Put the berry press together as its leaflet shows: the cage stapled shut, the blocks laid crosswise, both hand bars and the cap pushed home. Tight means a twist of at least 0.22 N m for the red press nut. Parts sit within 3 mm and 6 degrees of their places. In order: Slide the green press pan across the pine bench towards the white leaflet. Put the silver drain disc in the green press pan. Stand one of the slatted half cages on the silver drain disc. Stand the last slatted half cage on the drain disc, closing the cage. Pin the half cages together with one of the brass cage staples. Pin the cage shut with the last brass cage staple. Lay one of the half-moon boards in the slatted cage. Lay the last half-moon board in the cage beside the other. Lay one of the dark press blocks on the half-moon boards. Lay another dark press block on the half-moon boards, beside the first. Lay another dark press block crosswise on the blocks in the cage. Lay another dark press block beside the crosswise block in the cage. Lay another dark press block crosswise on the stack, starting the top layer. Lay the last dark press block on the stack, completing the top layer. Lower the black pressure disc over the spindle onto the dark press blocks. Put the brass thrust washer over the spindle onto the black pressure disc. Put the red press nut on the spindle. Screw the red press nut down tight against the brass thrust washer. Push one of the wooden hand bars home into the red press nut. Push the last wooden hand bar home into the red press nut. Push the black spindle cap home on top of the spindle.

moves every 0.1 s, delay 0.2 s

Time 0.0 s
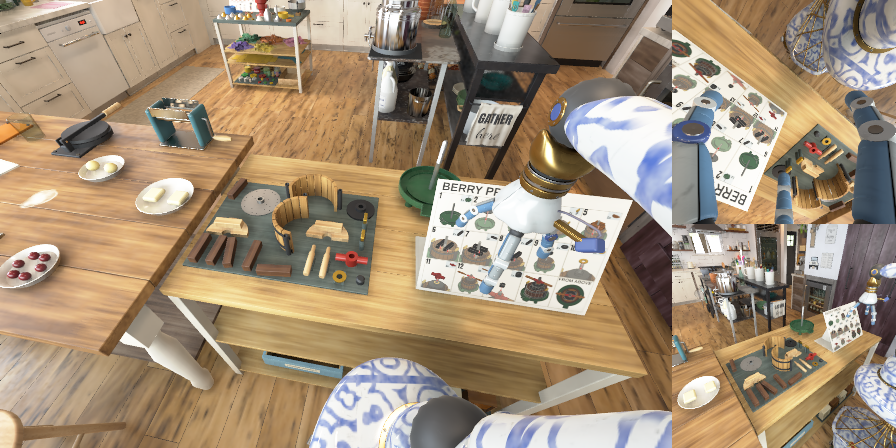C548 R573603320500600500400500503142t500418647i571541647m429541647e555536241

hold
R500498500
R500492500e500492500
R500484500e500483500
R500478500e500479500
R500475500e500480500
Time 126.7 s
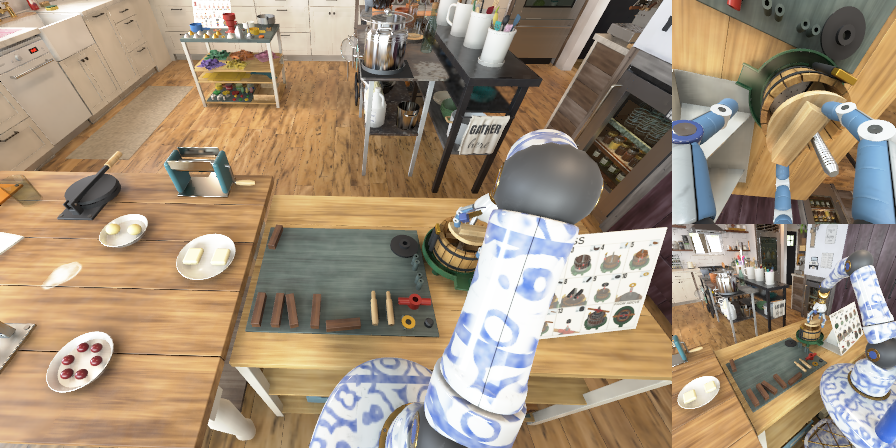C548 R601653373502599511519489598100t500435647i549527647m452525646e559554306

R500502500
hold
hold
hold
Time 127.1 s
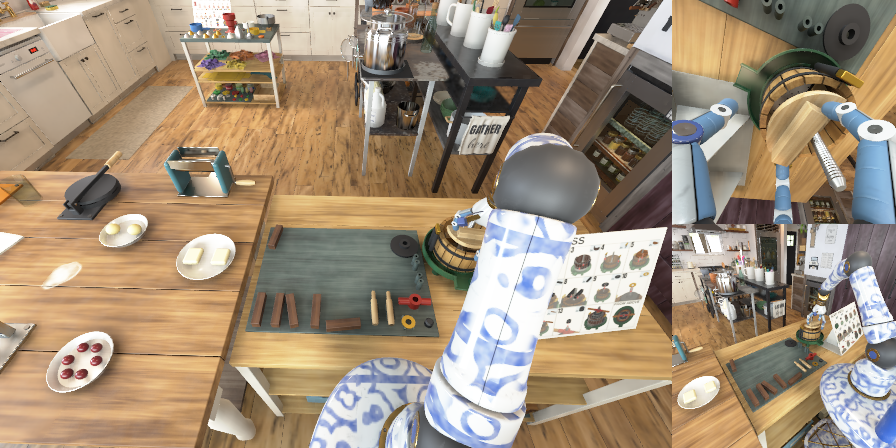C548 R600656373502599511518488598100t500435647i549527647m452525646e559554306

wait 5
R499508502499500500500
R499517504497500501500
R500522503
R500524500498500500500
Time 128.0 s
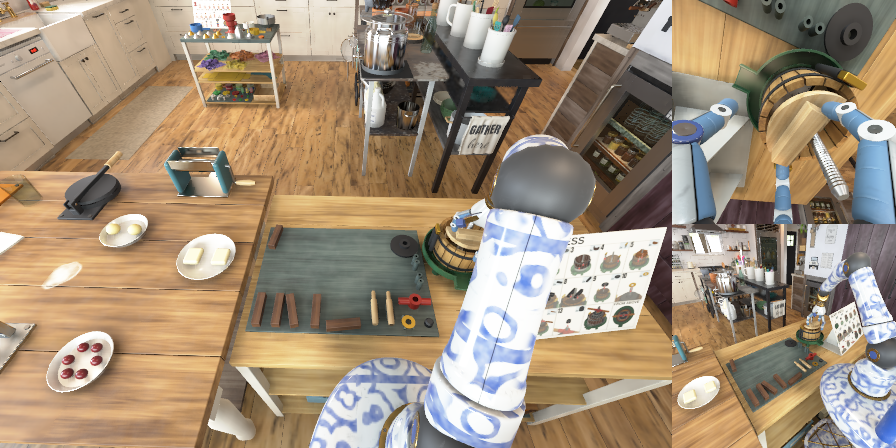C548 R600659373502599510518490598100t500435647i549527647m452525646e560555308

R499524498498500500500
R500523499498500500500
R500518499
R500513499499500500500
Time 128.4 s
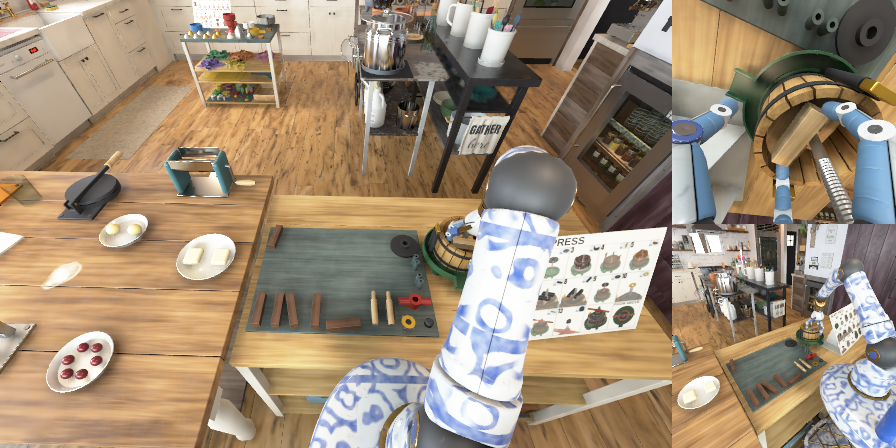C548 R600669373501600506518494598100t500435647i549527647m452525646e561561313

R500509499499500500500
R500506500
R500503500
hold
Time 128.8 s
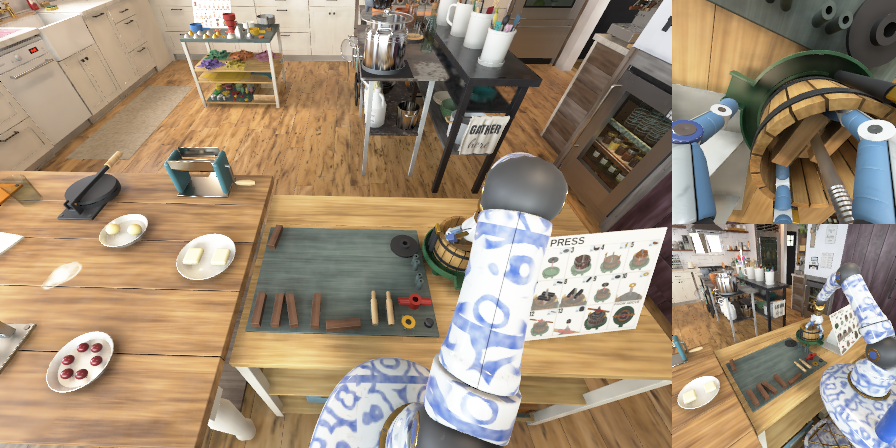C548 R600675373501600504518496598100t500435647i549527647m452525646e562564316

hold
R500500500
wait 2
R500502500499499501500
R500506500
R500507501
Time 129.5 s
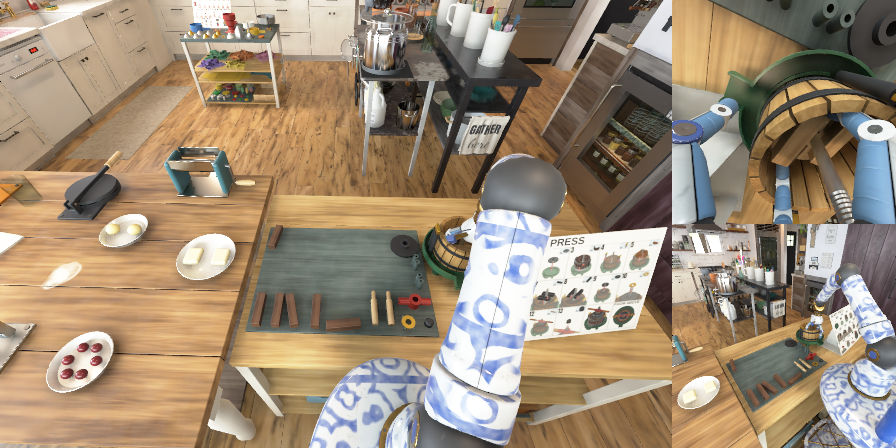C548 R600676373501600504518495598100t500435647i549527647m452525646e563565316

R499507500
R500507500
R500507500
hold
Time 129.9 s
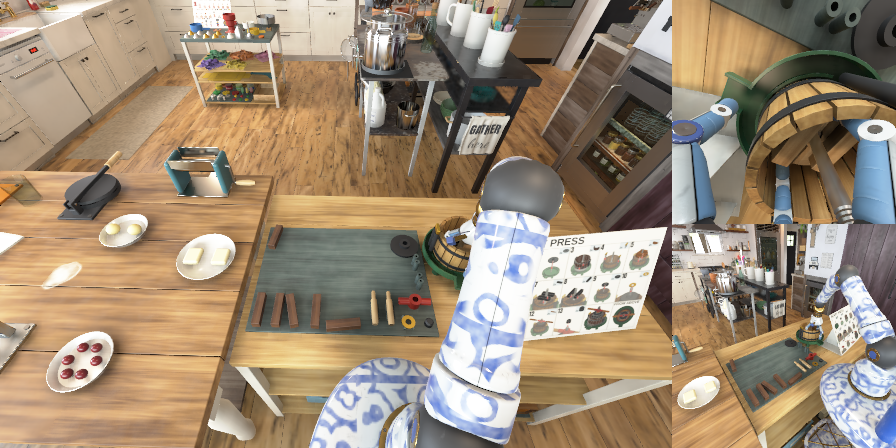C548 R600679373500600504518496598100t500435647i549527647m452525646e564567317

hold
Ri494498499m504502500
Ri491496499m506503500
Ri495499499m501504500
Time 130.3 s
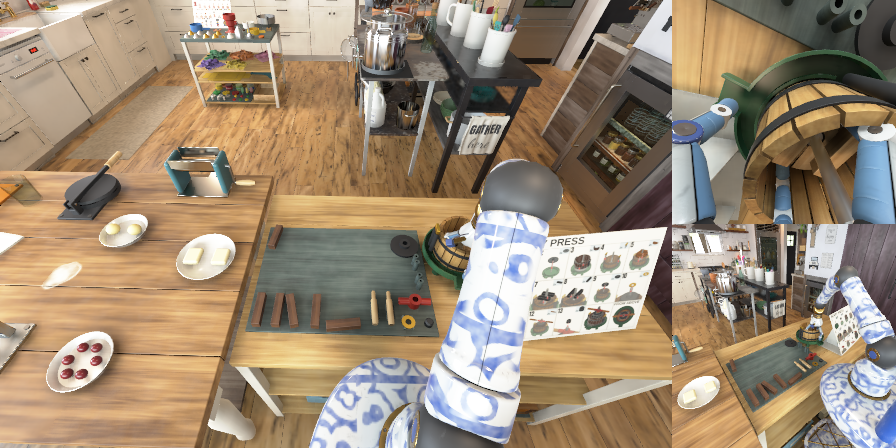C548 R600681373500600504518496598100t500435647i549528647m452525646e564568318

Ri497501499m499503500
Ri499503500m498501500
Ri502504500m499499500
R500500501i504504500m499496499
